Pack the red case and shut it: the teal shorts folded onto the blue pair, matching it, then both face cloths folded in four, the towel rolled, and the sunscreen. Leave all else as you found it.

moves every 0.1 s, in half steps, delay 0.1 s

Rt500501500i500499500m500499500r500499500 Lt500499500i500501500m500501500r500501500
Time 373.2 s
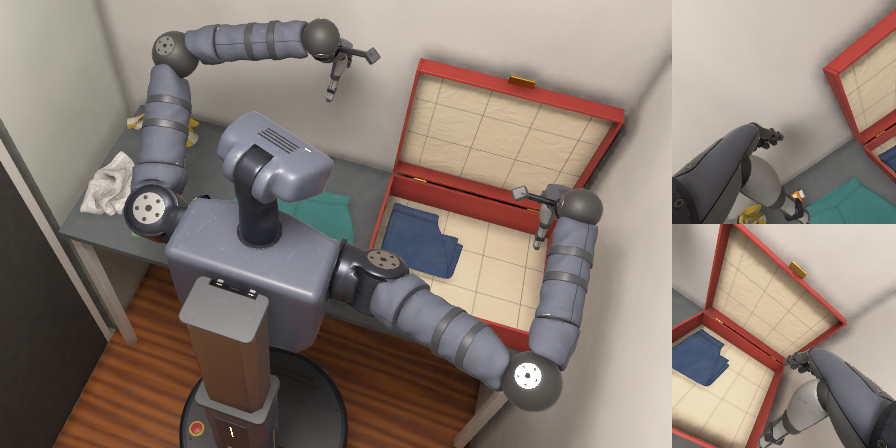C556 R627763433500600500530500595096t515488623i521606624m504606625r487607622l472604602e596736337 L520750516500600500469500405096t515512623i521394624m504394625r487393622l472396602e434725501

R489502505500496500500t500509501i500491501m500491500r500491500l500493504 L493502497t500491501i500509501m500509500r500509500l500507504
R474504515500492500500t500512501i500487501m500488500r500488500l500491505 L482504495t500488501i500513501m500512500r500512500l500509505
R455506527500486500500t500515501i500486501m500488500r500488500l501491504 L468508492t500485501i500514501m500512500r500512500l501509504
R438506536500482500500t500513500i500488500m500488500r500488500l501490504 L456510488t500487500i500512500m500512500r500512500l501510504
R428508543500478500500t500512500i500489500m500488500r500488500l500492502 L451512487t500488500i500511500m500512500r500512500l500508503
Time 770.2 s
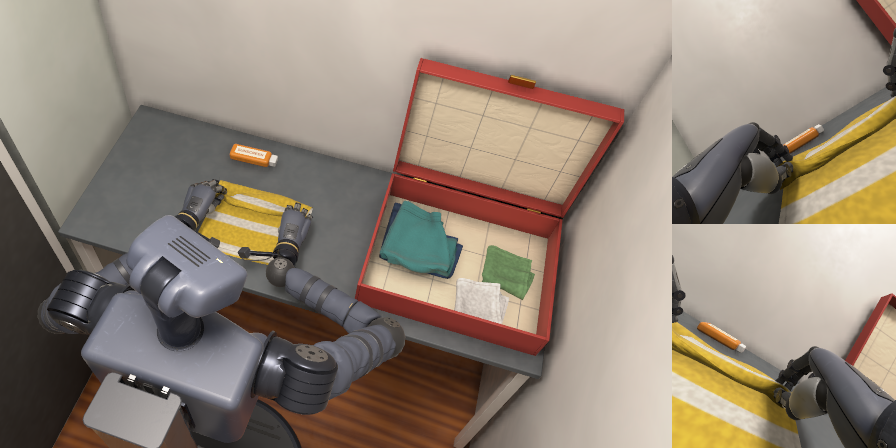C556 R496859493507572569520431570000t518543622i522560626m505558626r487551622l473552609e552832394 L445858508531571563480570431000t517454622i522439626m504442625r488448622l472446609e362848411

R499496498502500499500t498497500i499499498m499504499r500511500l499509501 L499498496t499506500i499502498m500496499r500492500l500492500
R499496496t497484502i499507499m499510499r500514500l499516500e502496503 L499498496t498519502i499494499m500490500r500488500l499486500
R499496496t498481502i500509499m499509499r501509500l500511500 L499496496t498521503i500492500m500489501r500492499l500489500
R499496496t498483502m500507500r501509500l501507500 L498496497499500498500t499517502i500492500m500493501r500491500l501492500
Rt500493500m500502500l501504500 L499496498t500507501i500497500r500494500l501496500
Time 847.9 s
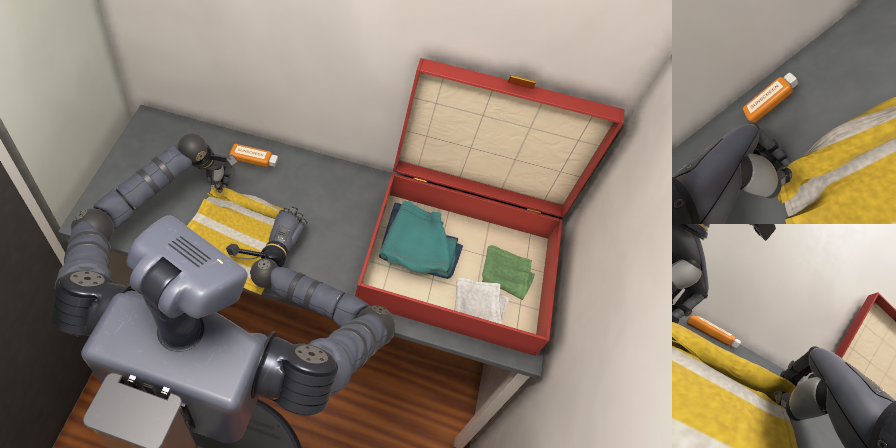C556 R493860491517572567529431566001t516541623i520559626m505555626r487549622l473551609e547830401 L445861519502596473464476410000t512460623i517445626m503446624r487451622l472449610e378820454

L506500520509502496500i503520491r500501500
L510500522509502496500
L511500524508502497500m501508496
L512500526508502497500
L510502522506502498500
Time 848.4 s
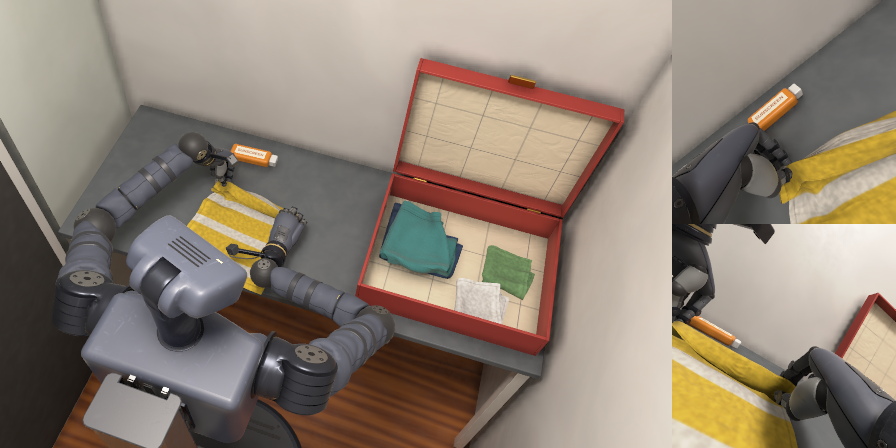C556 R493860492517572567529431566001t516541623i520559626m505555626r487549622l473551609e547830401 L448861525505598480461484409000t512460623i518445626m503446625r487452622l472450610e381820455

L507502514504502499500
hold
hold
hold
L497496499505500497500
L497488499510498493500
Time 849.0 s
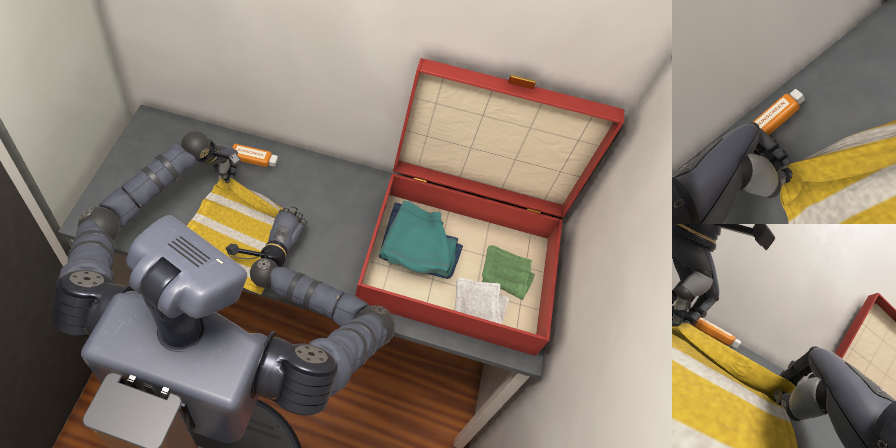C556 R493860492517572567529431566001t516541623i520559626m505555626r487549622l473551609e547830401 L449861526505598483460486409000t512460623i518445626m503446625r487452622l472450610e382820455

R502500499 L497482495516498492500
L497480492519500490500
L496480491524500489500
L495482489524500489500
L493486486524500489500
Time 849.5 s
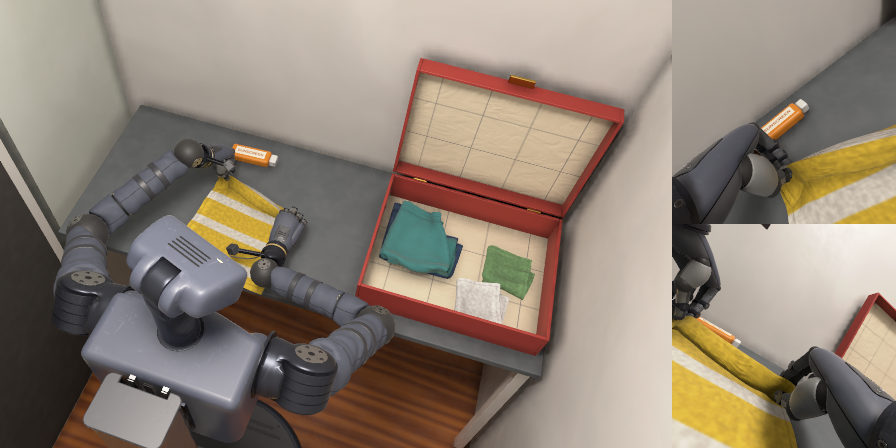C556 R493860492517572567529431566001t516541623i520559626m505555626r487549622l473551609e547830401 L449856525513599500460506409000t512460623i518445626m503445625r487452622l472450610e372824449

L492488484524500489500
L491492482522500490500
L491496482522500490500
L491500482524500489500
L491500482523500487500
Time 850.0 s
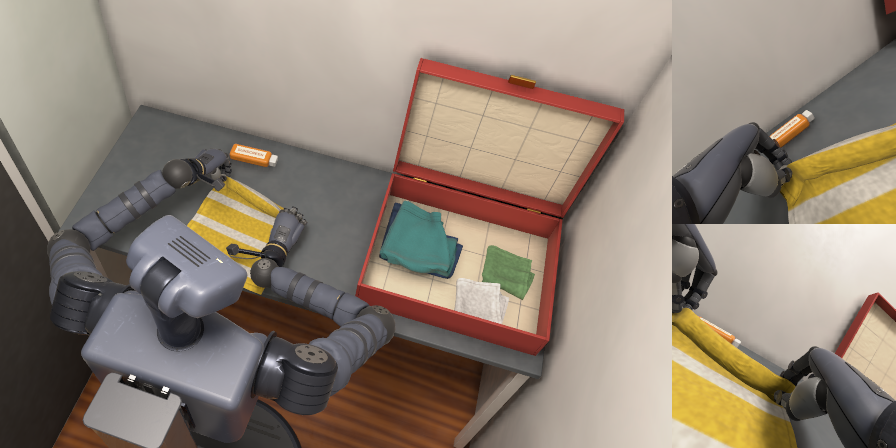C556 R493860492517572567529431566001t516541623i520559626m505555626r487549622l473551609e547830401 L447854522523595522462530412000t512459623i518445626m503445625r487452622l472450610e363829440

L490502481522500490500e470518462
L490502481522500490500
L490506481524500489500
L491508479524500489500
L491514479524500489500
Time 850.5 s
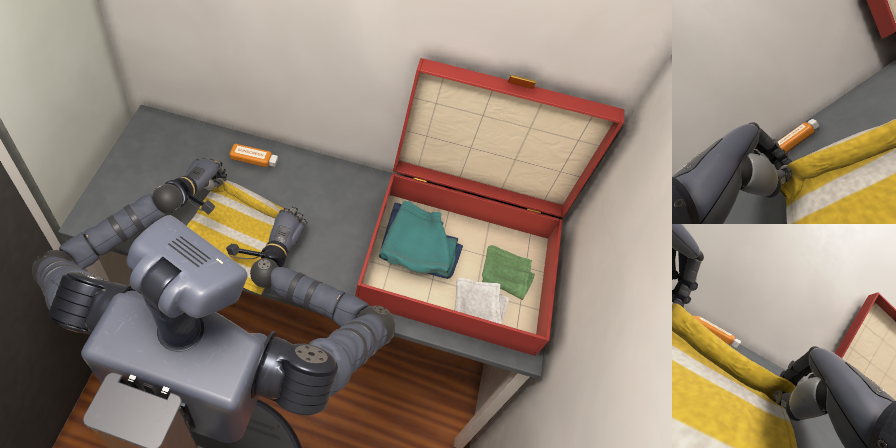C556 R493860492517572567529431566001t516541623i520559626m505555626r487549622l473551609e547831401 L445854517532585542466552421000t512459623i518444626m503445625r487452622l472450610e357836428

L492516481522500490500
L492518481519500492500
L493518483516500492500
L493516486513500494500
L495514489508500497500
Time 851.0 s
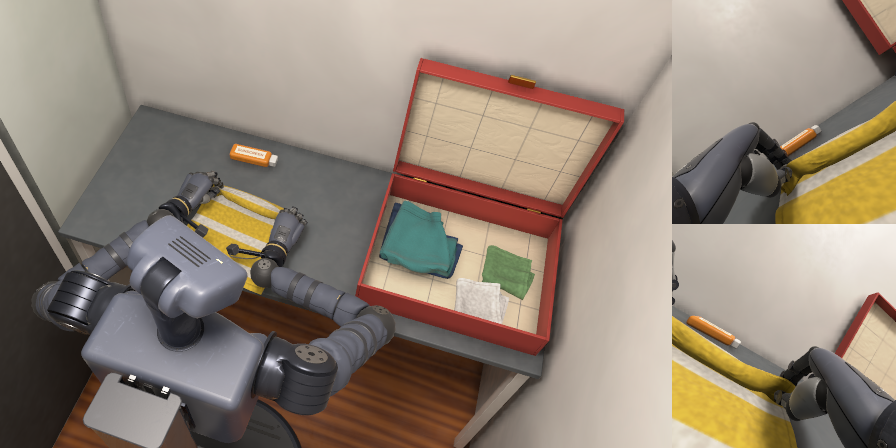C556 R493860492517572567529431566001t516541623i520559626m505555626r487549622l473551609e547831401 L443858513539573556471568432000t512459623i518444626m503445625r487452622l472450610e359846413

L498508494
hold
hold
R499500498t503528486
R498498497t502519492i500486494m500495497r500504500l499504501
R498496494502500499500t500500499i501499498m499505499r500513501l499511501
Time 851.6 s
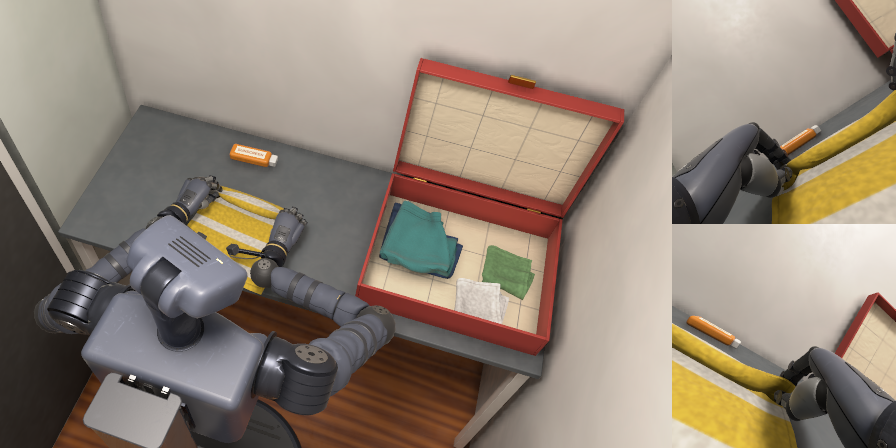C556 R493860491517572567529431566002t516541623i520559626m505555626r487549622l473551609e547831401 L442859512539571558471569434000t512459623i518444626m503445625r487451622l472450610e360847411

R498496494t499487501i501507499m499511499r500517500l499515500
R499496496t499484501i500508499m500511499l500514500
R499496496t499485502i500508500r500507499l500508499
R498498497501498502500t500494501i500503500m500503500l501504499
Rt500499500
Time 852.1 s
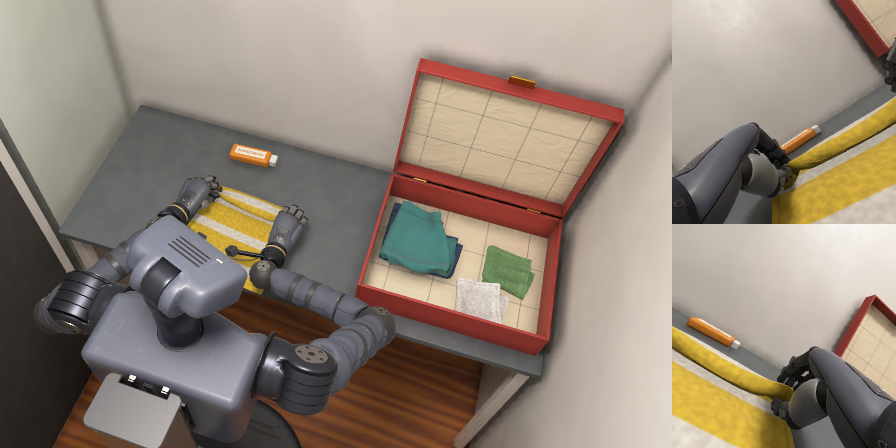C556 R493859490517571568529431566028t515525624i521568625m504568625r487567622l472569609e547831400 L442859512539572558471569434000t512459623i518444626m503445625r487451622l472450610e360847411

R500500500500500500500m500499501
Rt500501500
Rt500501500
R498498497t500498500i500502500m500502500r500503500l500503500
R494494487498500501500
R492490481494500502500
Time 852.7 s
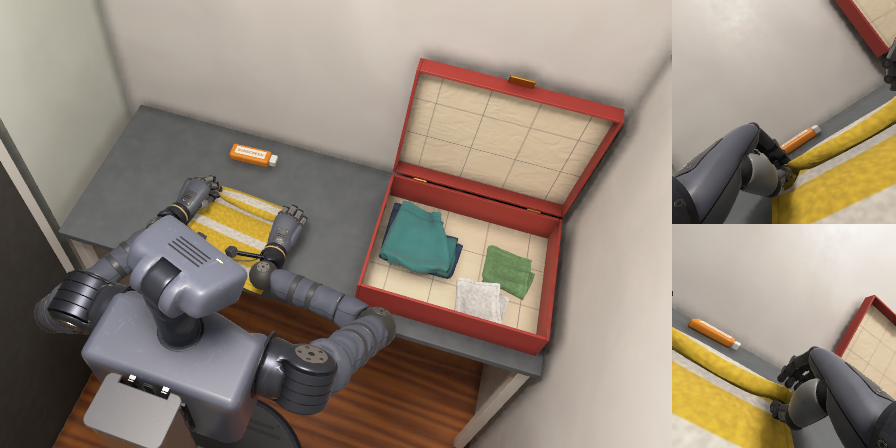C556 R492858489516572568529431566030t515524624i521569625m504569626r487570621l473572609e547831400 L442859512539572558471569434000t512459623i518444626m503445625r487451622l472450610e360847411

R495484484486500504500
R498476494479502509500e508482512
R502470503474502512500e509474518
R504468509472500511500
R506472513470500513500
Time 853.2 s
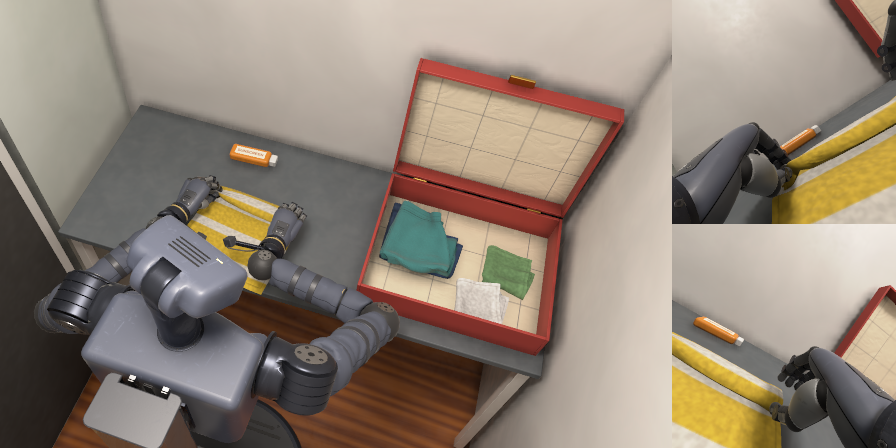C556 R492852487510585552534448578031t515524624i521570625m504569626r487570622l473572609e549826403 L442859512539572558471569434000t512459623i518444626m503445625r487451622l472450610e360847411

R507478514470500513500
R507486517470500513500
R505494518470500513500
R506496520470500513500e495474522
R505498523471500514500
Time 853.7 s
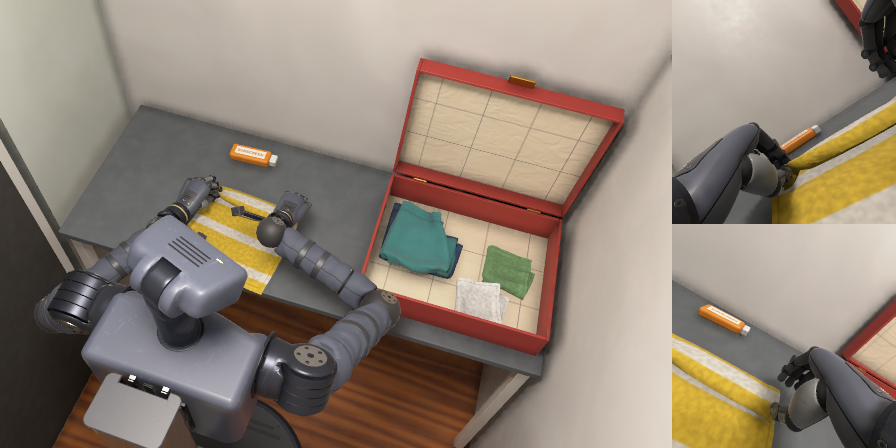C556 R493849491499597526539477589031t515524624i521570625m504569626r487570622l473572609e548820408 L442859512539572558471569434000t512459623i518444626m503445625r487451622l472450610e360847411

R508498526471500514500
R507500529470500513500
R508498533470500513500
R508498531472500511500
R507498524479500509500
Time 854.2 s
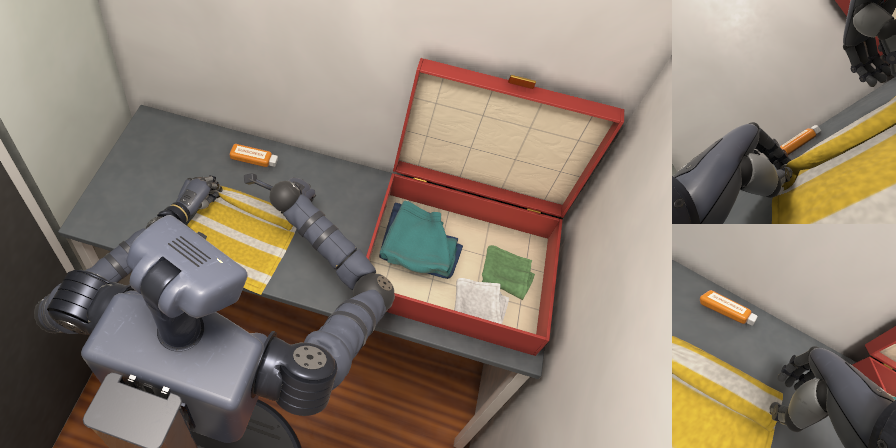C556 R494849498487599498540507591031t515524624i521570625m504570626r487570622l473572609e543814416 L442859512539572558471569434000t512459623i518444626m503445625r487451622l472450610e360847411

R504500517487500506500
hold
hold
R500498500500500500500
hold
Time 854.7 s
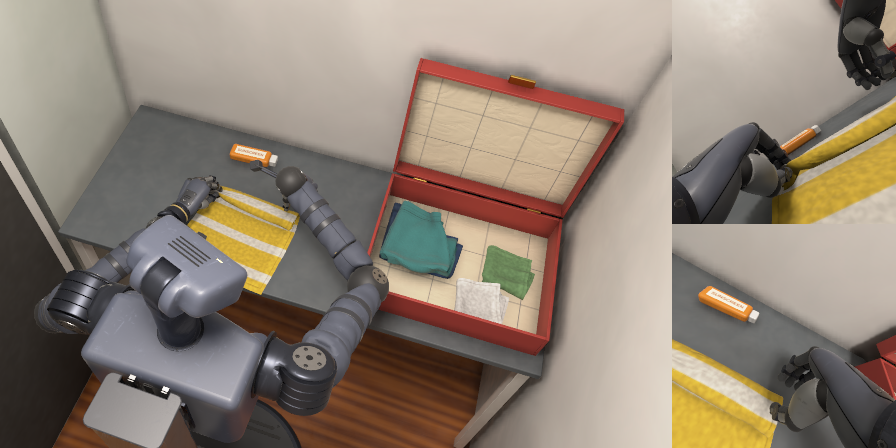C556 R494849499484598492540514591031t515524624i521570625m504570626r487570622l473572609e541813417 L442859512539572558471569434000t512459623i518444626m503445625r487451622l472450610e360847411

hold
R500508500498500501500t500498500i500502500m500502500r500502500l500502500
R498518501495498503500
R498528504493498504500
R498536504491498504500
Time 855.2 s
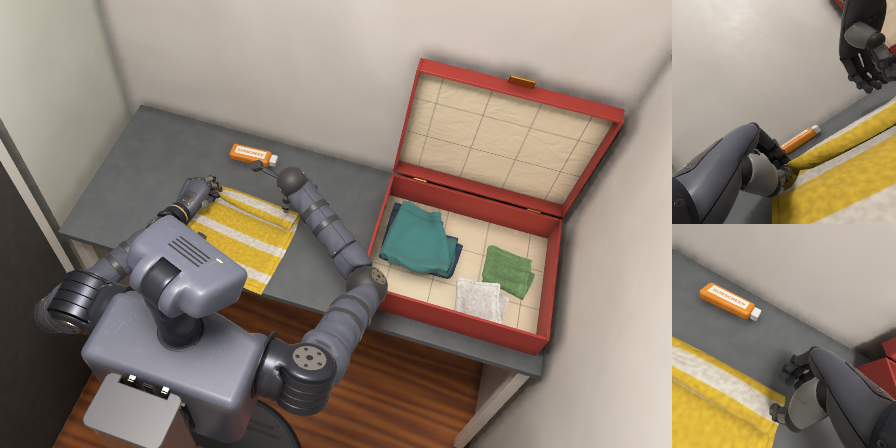C556 R494852500482598489539518591035t514522624i521571625m504571626r487572622l473574609e540814418 L442859512539572558471569434000t512459623i518444626m503445625r487451622l472450610e360847411

R498540501
R498538501
R500530500e501508494
R500522500e502504496
hold
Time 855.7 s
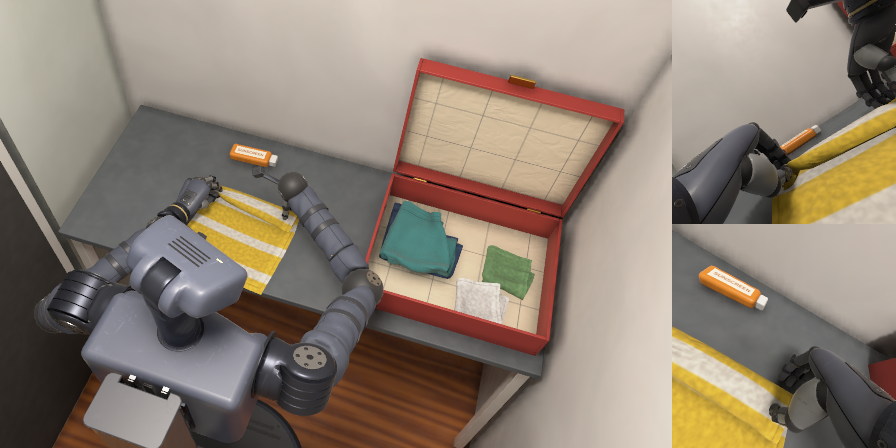C556 R494861500481597486538520590035t515522624i521572625m504571626r487572622l473574609e539816417 L442859512539572558471569434000t512459623i518444626m503445625r487451622l472450610e360847411

hold
R500500500
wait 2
R500502500t501500500
R500504500
hold
R499504498
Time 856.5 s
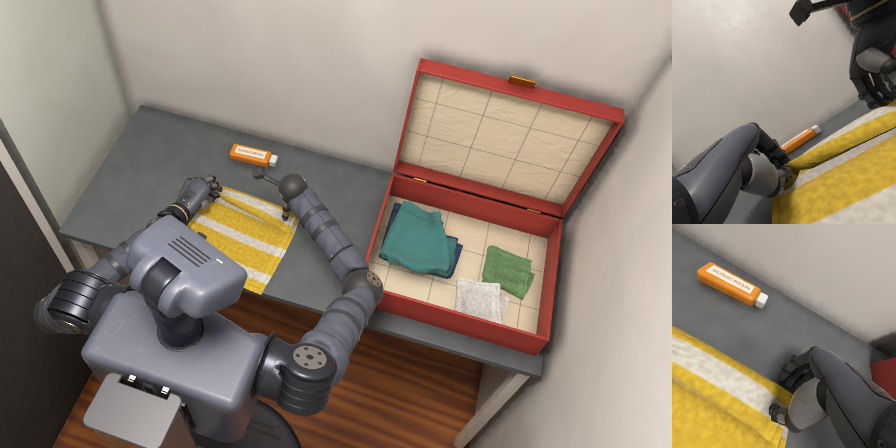C556 R494862500481597486538520590035t515522624i521572625m504571626r487572622l473574609e538816417 L442859512539572558471569434000t512459623i518444626m503445625r487451622l472450610e360847411

hold
hold
R500502500t500500501
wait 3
Rt499499500 L499498498t506473487i502521491
L498498497t505482492i502514494m501504497r500496500l499496500
L497496495t503500499i502499498m501495499r500488500l499490500
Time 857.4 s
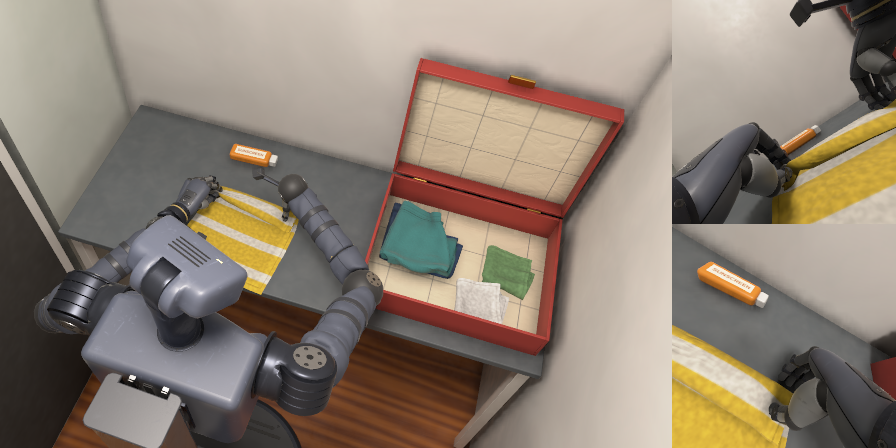C556 R494862500481597486538521590034t515523625i521572625m504571626r487572622l473574609e538817417 L442859511539572558471569434000t513459623i519444626m503445625r487451622l472450610e360847411

L497496495t502513501i502487500m501489500r500484500l500483500
L499496496502500499500t502516502i501489499m501489501r501489500
L499496496t501515502i501490500r500492499
Rt500498499 Lt500506501i500498500r500495499l501495500
Lt500501500m499500500
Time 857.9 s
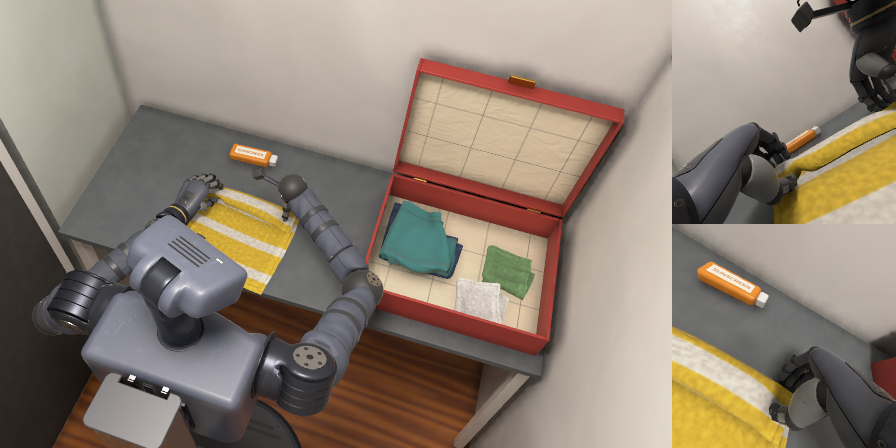C556 R494862500481597486538521590034t515522625i521572625m504571626r487572622l473574609e538817417 L442858510539571558471570434028t515475624i521431625m504432626r488435622l472432610e359847409

Lt500499500m500501500
Lt500499500
L499498498t500502500i500498500m500498500r500498500l500498500
Rt500499501 L496496491498500501500
L492492484495500503500
Rt500500501 L492484484489500505500
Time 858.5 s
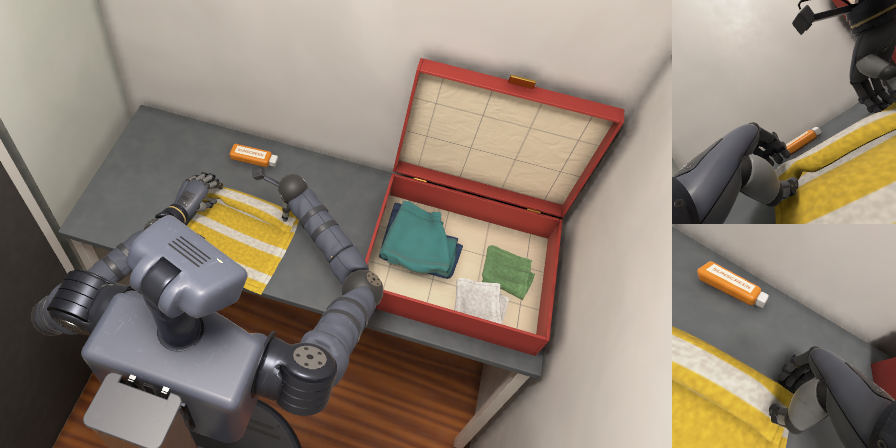C556 R494862500481597486538521590035t515521624i521572625m504571626r487572622l473574609e538817417 L441857509539572558471569434030t515476624i521430626m504431626r487430621l472428610e357846409

L495476489481500508500
L500472500476500511500
L504470509473500513500
L506472513470500513500
L506476513468500514500
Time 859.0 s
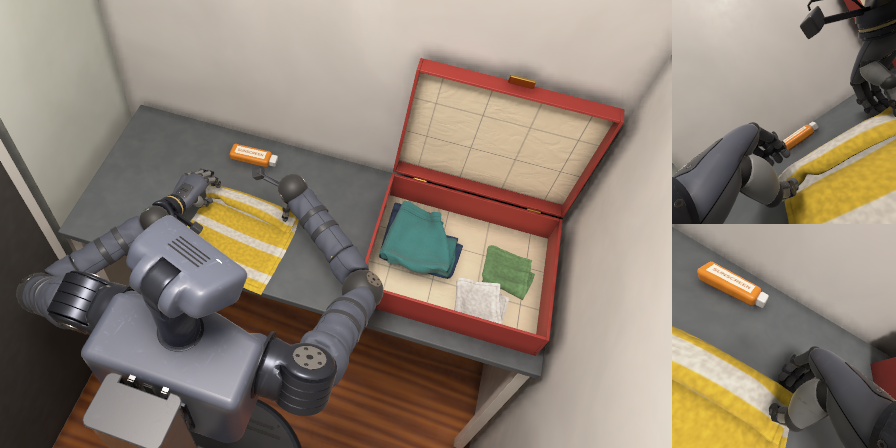C556 R494862500481597486538521590035t515522625i521572625m504571626r487572622l473574609e538817417 L440851508532585542466552421031t515477624i521430626m504431626r487430621l472428610e351833425

L505484516469500515500
L507492517471500514500
L509496518470500513500
L510498522470500513500
L512500526470500513500
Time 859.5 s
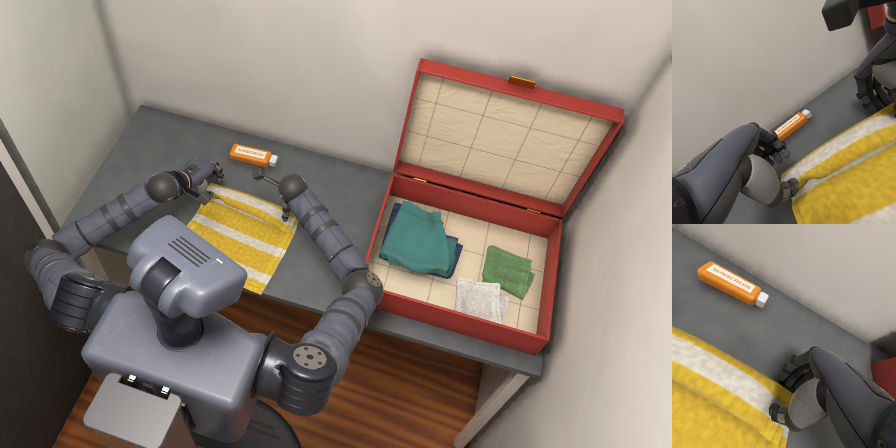C556 R494862500481597486538521590035t515522625i521572625m504571626r487572622l473574609e538817417 L442848511520597515461522411031t515477624i521430626m504431626r487430621l472428610e358826440

L511500528470500513500e546474551
L513500530470500513500
L513500530473500513500
L512502526476500511500
L508502519484500508500
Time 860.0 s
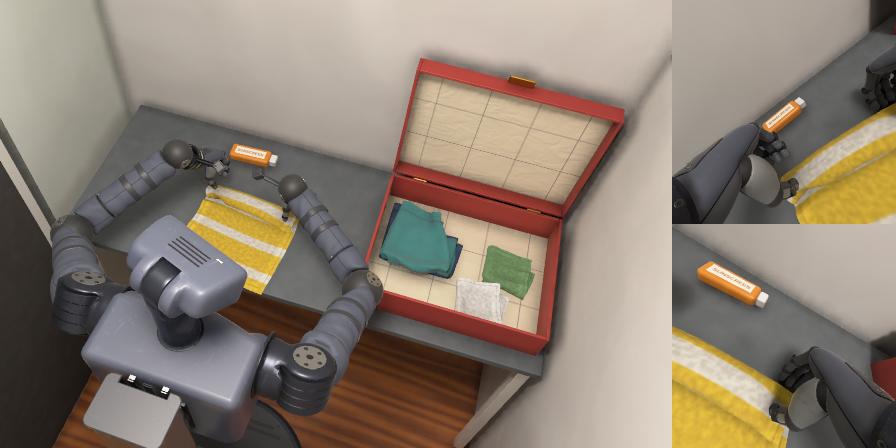C556 R494862500481597486538521590035t515522625i521572625m504571626r487572622l473574609e538817417 L445849517508599488460492409031t515477624i521430626m504431626r487430621l472428610e372819452

L504500509493500504500
L501500502498500501500
Rt499499499
hold
Lt500502500i500498500m500498500r500498500l500498500
L499508503498498501500
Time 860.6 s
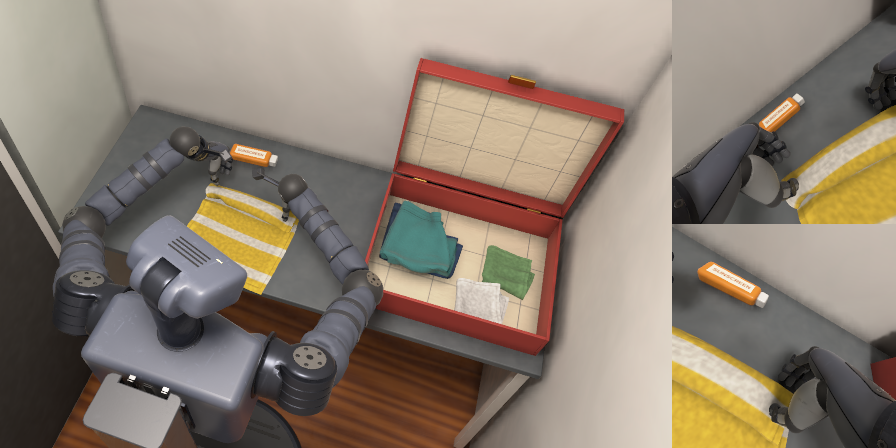C556 R494862500481597486538521590035t515521624i521572625m504571626r487572622l473574609e538817417 L445849519505598482460486409031t515477624i521430626m504430626r487430621l472428610e374818454

L499516506494496502500t500501500
Rt500500501 L499528506491496504500
L499536506491496504500
L499538503494496502500
L498536501
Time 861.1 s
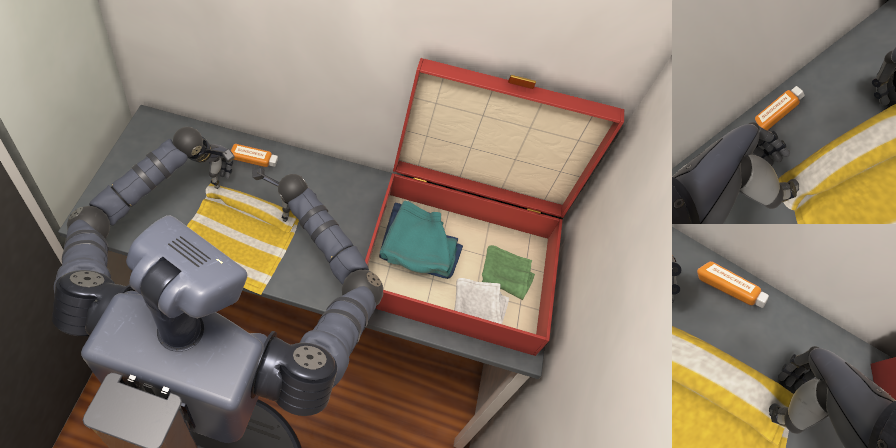C556 R494862500481597486538521590035t515522624i521572625m504571626r487572622l473574609e538817417 L445856520504597476464479409034t515478624i521428626m504429626r487428621l472426610e378820454

L500530500
L500522500
L500512500
hold
hold
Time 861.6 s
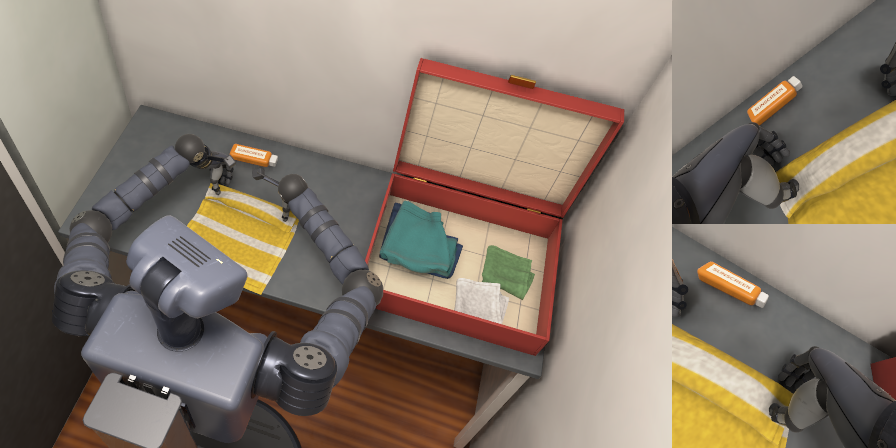C556 R494862500481597486538521590035t515522624i521572625m504571626r487572622l473574609e538817417 L445861520504597476464479409035t515478624i521428626m504429626r487428621l472426610e378821453

hold
L500502500
L502504499
L502506499
hold
L500506500
hold
Lm500499500
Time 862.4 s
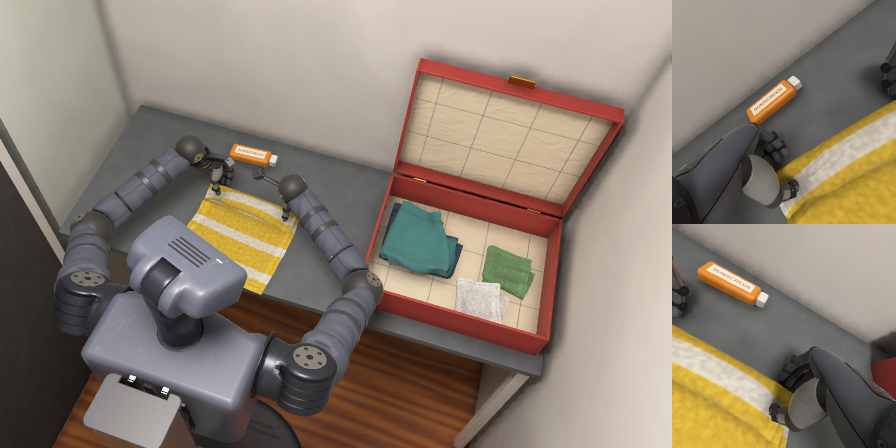C556 R494862500481597486538521590035t515522624i521572625m504571626r487572622l473574609e538817417 L445862520504597476464479409035t515478624i521428626m504429625r487428621l472426610e378822453

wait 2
R499504498497500502500t500505500i500493500m500494500r500495500l500494500 L499506496498500501500t500495500i500506500m500505500r500504500l500504500
R499504496495500503500i500490500 L498508494495500503500
R499504496495500503500t500505500i500495500m500494500r500495500 L498508494493500504500t500495500i500506500m500505500r500504500l500504500
R498504497495500503500t500504500i500496500m500495500r500495500l500495500 L498506494495500503500t500496500i500505499m500505500r500504500l500505500
R498504497494500502500t500504500r500495500 L499506496494500502500t501496500i500504500r500504500l500505500
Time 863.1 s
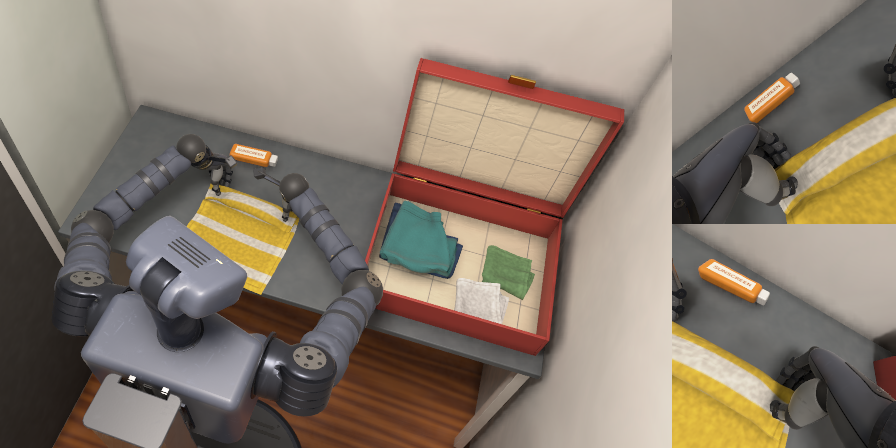C556 R493862499478596482537525589022t515527624i521564625m504564626r487566622l472568609e538817417 L445862519502596473464475410023t514473624i521435626m504435625r487433621l472431610e379821454

R499502498496500501500t500501500i500499500m500499500r500495500l500495500 L498506497492500503500t501496500r500504500
R499504498496500501500t501512497i500493498m500496498r500493500l500493500 L498506497492500503500t501496499i500502499r500507500l500506500
R501504497495500503500t502521493i499488496m500493497r500494500 L498506497493500504500t502486496i500508497m500504498r500507500l500506500
R499502498495500503500 L498506497493500504500t503479493i500512496m500507498r500506500
R500502500494500502500t501514496i499494499m500496499r500497500l500498500 L501506497494500502500t502482494i500510497m500506498
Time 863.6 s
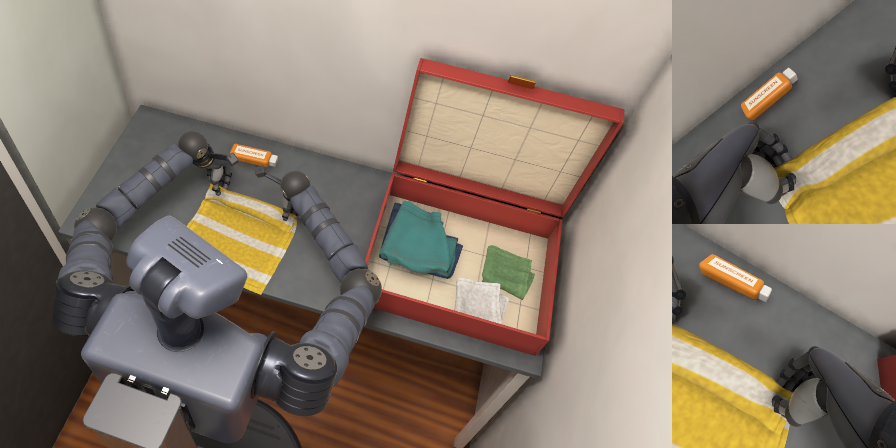C556 R493862498477595478537530588008t516536623i521558624m504559624r487558622l472559609e537816418 L444862518499594466465468412011t515465623i521440624m504439624r487442621l472440610e381820455

R501504502t500508497i500496499 Lt501487496i500507498m500504499l500501500
Rt500505499i500497500l500499500 Lt501494499r500501500l500502500
Rt500503500i500498500m500498500r500498500l500498500 Lt500497500i499504499m500501500r500501500
Rt499501500i500499500 Lt500500501i499503499r500502500
Rt499503499i500497499m500497499r500498500 Lt500498500i500504500m500502500r500502500l500502500
R499504498t500513495i500491497m501494498r500498500l501498500 Lt501488496i500509498m501505499r500502500
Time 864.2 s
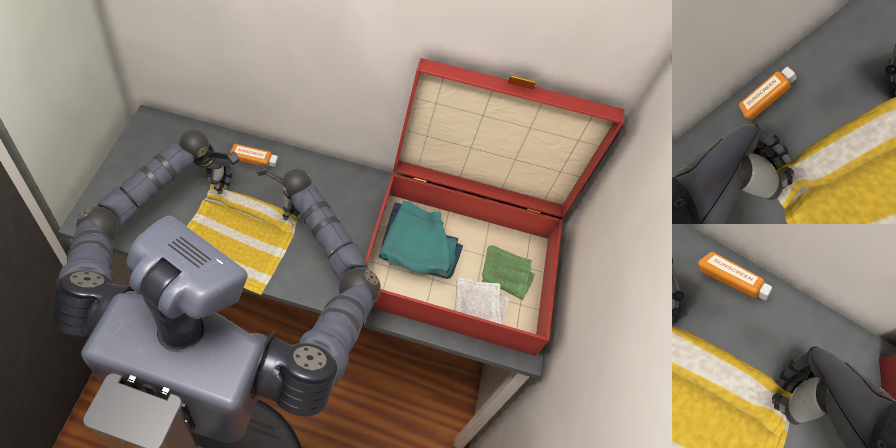C556 R493862498476594476537532588008t516536623i521558625m504559625r487555622l472556609e537816418 L445862517499594465465467412005t515462623i521442625m504441624r487445622l472443610e381820455

R498502497t502524490i500486495m501491497 L497506495t503477489i499515494m501508497r500502500
R498502494t502527488i499485494m501491497 L496506493t503475488i499516494m501509497r500502500l500502500
Rt502526488i499485494m500492497 L497506495i499516493r500502500
Rt502526488i499484494r501498500l500499500 L498506497498500501500m500508497
Rm500491496 Lt503475488i499517493m500509496r500502500l501502500
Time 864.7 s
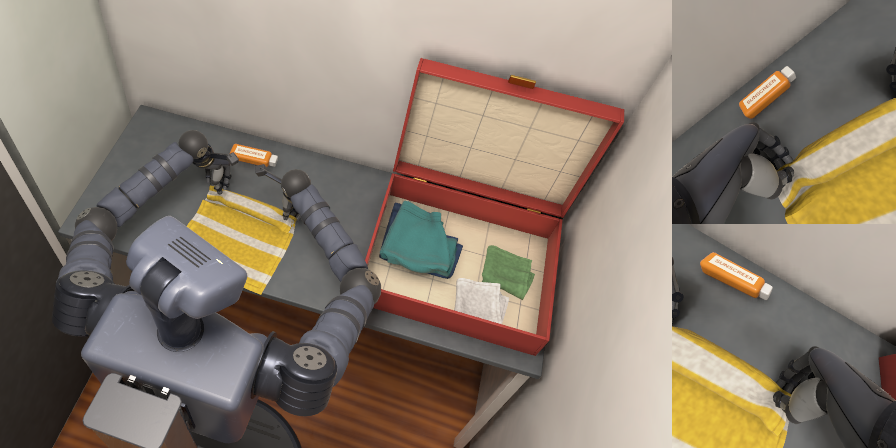C556 R493862497476594476537531588003t516539623i521557625m504556625r487553622l473554609e537816418 L444862517499594465465467412001t516460622i521443625m505443625r487447622l472445610e381820455

Rt502527487i499483493l500498500
Ri498482493m501490496r500498499 Li498517493r500502500
Lt503474487
R499506498t502528487l500499500
Rr500498500l500499500 Lt504474488i499517493
Ri499482492m500490496 Ll500501500
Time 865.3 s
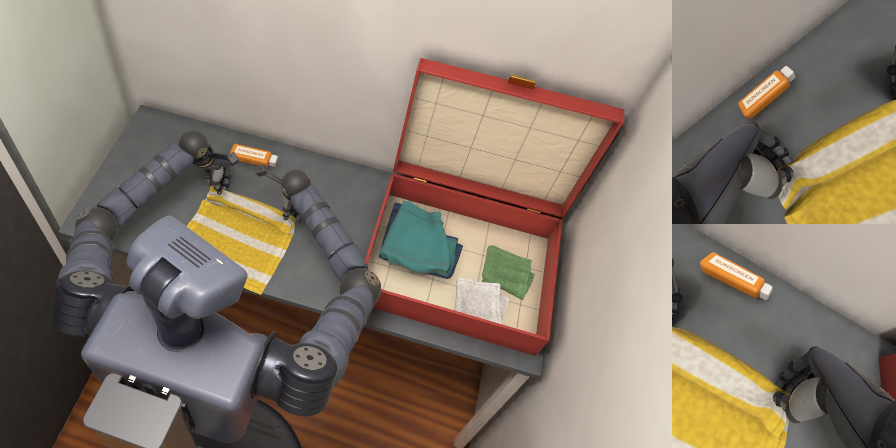C556 R493862497476594476537531588002t516539623i521557626m505556625r488551622l473552609e537816418 L444862517499594465465467412001t515460622i521444625m504444625r487449622l473447610e381820455

R502504499t503529486i499481492l500499500 L497504499500500500500m500509497r500501500
R502498503505498497500 L499500503506500498500m500510496r500502500
R503492508508496494500m501489495r500499500l500499500 L503494508512500497500t503473487i497518493
R507492517510498493500r500498500 L504492517513500494500l500501500
R510496527511498495500l500499500 L505496526513500494500i497518492m501510496
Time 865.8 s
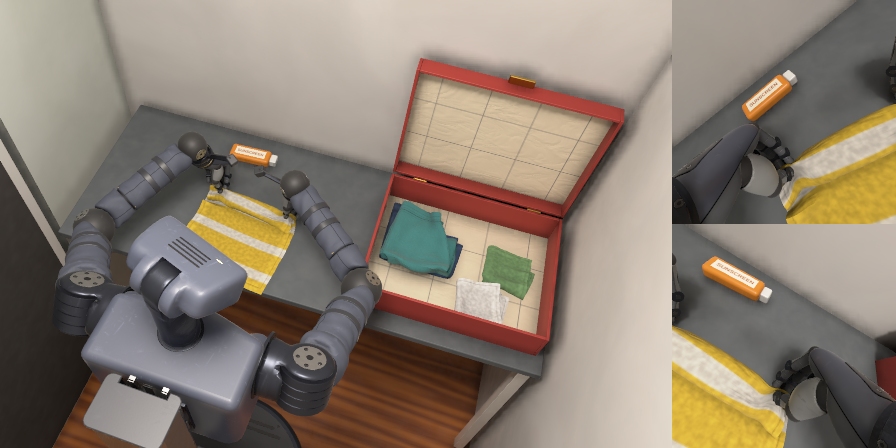C556 R494861499480596481536526590000t517539623i526554625m505555626r488549622l472551609e538816418 L445861518501596471464474410000t515460623i521445626m504445625r487450622l473448610e379821454

R514498532509498496500 L508498531511498495500i498519492r500501499l500501499
R515498533509500496500 L511498531509498496500
R516498535509502496500 L512498533509500496500t506472486r500501500l500501500
R517498537509500496500 L513500534509500496500t506471486m500510495
R516500532508500497500 L511502528508500497500
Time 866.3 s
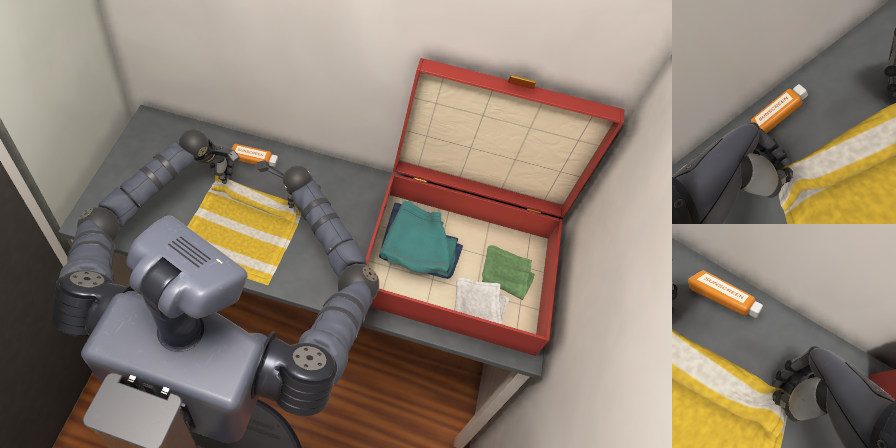C556 R497860508483598489536517592000t518539623i526555626m505555626r487548622l472550609e535814420 L448861527505598480464483408000t513460623i517445626m504445626r487451622l473450609e383820455

R511500524506500498500 L509502521r500501500
R506500513 L503500512503500501500i503520492
hold
L498502501
Lm502511495r501501499l500501500
R502500499
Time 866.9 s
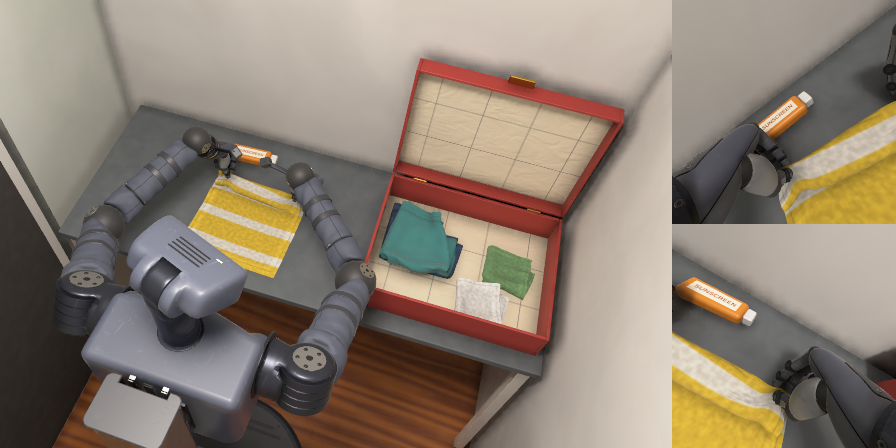C556 R499860512484598491536514592000t518540623i526555626m505555626r487548622l472550609e534813421 L449860530506598482464486408000t513460623i516445626m503445626r487451622l473450609e385819456

R502494499502500499500 L500496500502500499500
R502488499503500498500 L499488498503500498500r500501500
R499482498508500497500 L496482498507498496500
R498480494511500495500 L496480493511498495500
R497480488516498495500e527502487 L495480489517500493500
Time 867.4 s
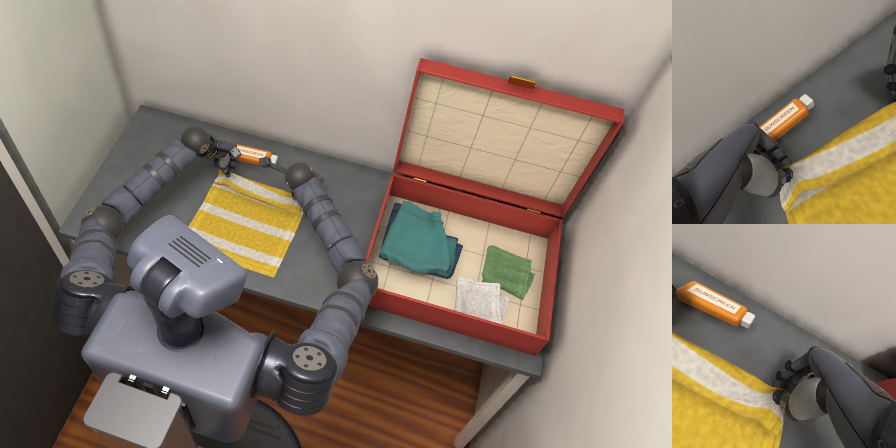C556 R499857512485599496537510592000t518540623i526555626m505555626r487548622l472550609e537813420 L449858530508599486464490407000t513460623i517445626m505446626r488452622l473451609e382820455

R495482484521498491500 L493482486523500492500
R492486481525500491500 L493486483525500491500
R491490479525500491500 L492488481524500489500
R494492480525498491500 L493490478524498489500
R493494478525498491500 L493494478525498491500
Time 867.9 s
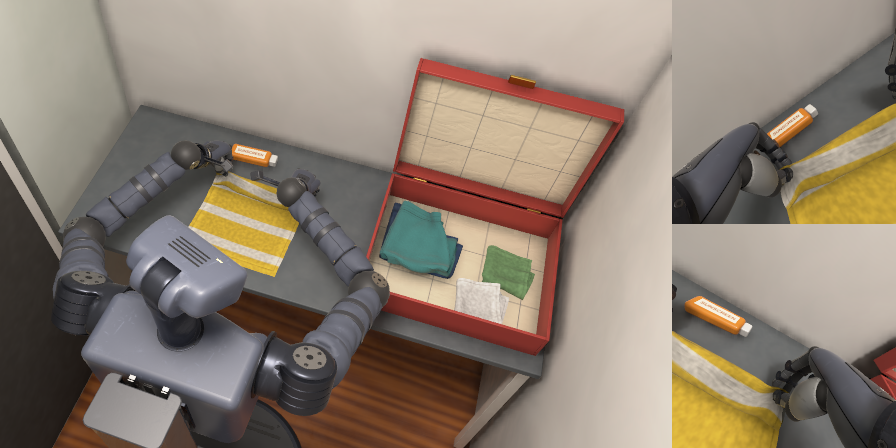C556 R497853508493598516536487592000t518540623i526555626m505556626r487548622l472550609e544817414 L448853527516598508464513407000t513460623i517445626m505445626r488452622l473451609e371826447

R492496477523500492500 L492496477525500491500
R492498477523500492500 L492496477524500489500e460514464
R490500478525500491500 L492500477522500490500e466516463
R490502478525500491500 L492502477523500492500i503520491
R491504475524500489500 L491504475525500491500
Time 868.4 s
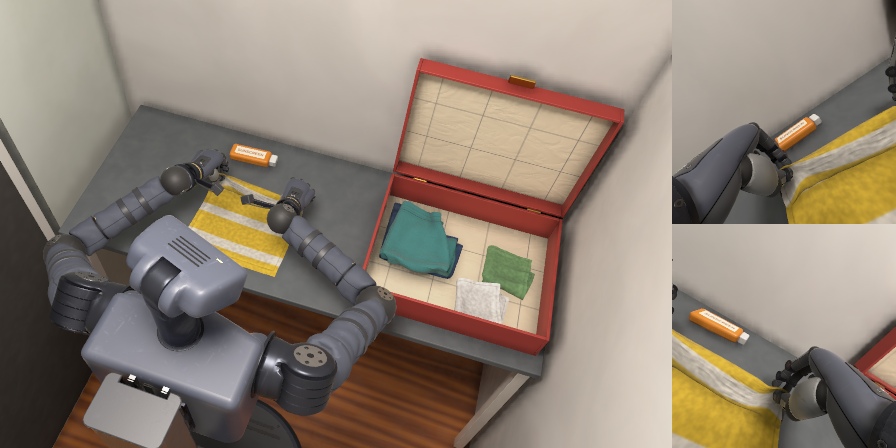C556 R495852503502592539533463587000t518541623i526555626m505556627r487548622l472550609e547823407 L446853521524592530467537413000t513460623i517444626m505445626r488452622l473451609e361831437

R491508475524500489500 L492508474525500491500
R490512473525500491500t501528486e505522478 L492512474525500491500
R491514475523500492500 L492514474524500489500
R492514477520500494500 L492514477521500491500
R492514477517500493500m500488494 L492514477517500493500
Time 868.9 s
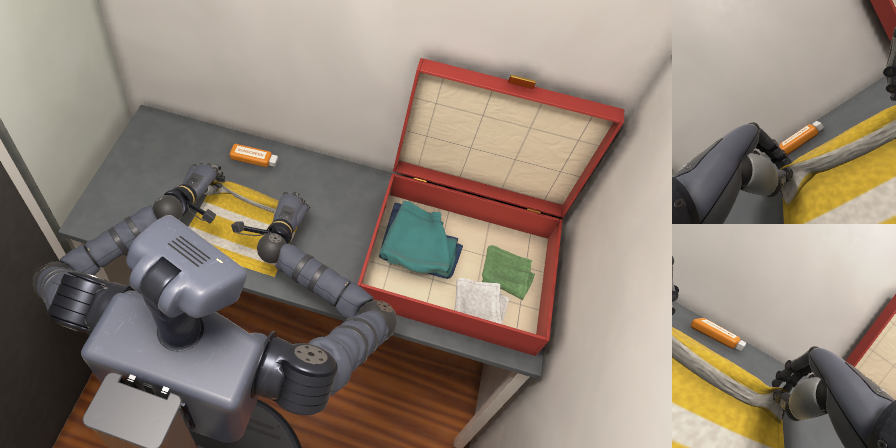C556 R493854497509581558529442576000t518541623i526556626m505556627r487548622l472550609e547830401 L444855515532581550472558424000t513459623i517444626m505445626r488452622l473451609e358840422

R490516478514500493500 L493516478516500495500
R491518479514498496500i493481492 L491518479514500496500
R493514483512498497500 L493516483511500495500
R497510488508500497500l500499500 L497512488508500497500
R498506494503500498500i497479491
